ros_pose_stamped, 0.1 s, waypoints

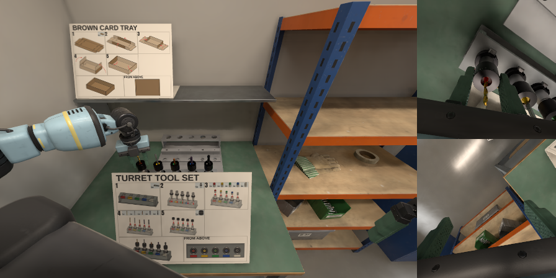R 319 -280 303, 0 1 -100, 17 99 1, 110. L 436 454 155, 0 0 -100, 64 -77 0, 37. Base. Camera 112 30 606, 76 28 -58, 34 -94 0
right_pose: {position: {x: 0.3191, y: -0.2797, z: 0.3027}, orientation: {x: -0.085, y: -0.996, z: -0.005, w: 0.003}}
right_gripper: {position: 0.1100}
left_pose: {position: {x: 0.4355, y: 0.4541, z: 0.1551}, orientation: {x: 0.939, y: 0.343, z: -0.001, w: 0.000}}
left_gripper: {position: 0.0370}
base: {forward: 0.0000, left: 0.0000, turn_left: 0.000}

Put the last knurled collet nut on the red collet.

right_pose: {position: {x: 0.3186, y: -0.2799, z: 0.3026}, orientation: {x: -0.085, y: -0.996, z: -0.004, w: -0.005}}
left_pose: {position: {x: 0.4350, y: 0.4544, z: 0.1533}, orientation: {x: 0.995, y: 0.098, z: -0.001, w: 0.002}}
left_gripper: {position: 0.0005}
base: {forward: 0.0001, left: 0.0003, turn_left: 0.000}
